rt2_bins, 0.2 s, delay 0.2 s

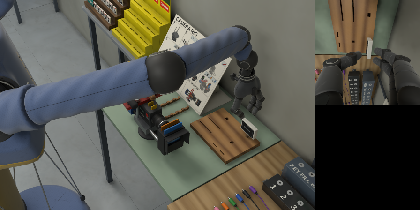R 978 -142 170, 13 -4 -99, 92 37 10, 32, tips 0 -28 176, 15 26 178, -15 26 178. Base. Camera 406 -1204 1342, 14 70 -70, 98 -20 -1

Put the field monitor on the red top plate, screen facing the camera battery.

0 128 128 128 128 128 128 202 128 128 128 128 128 128 128 128 128 128 128 128
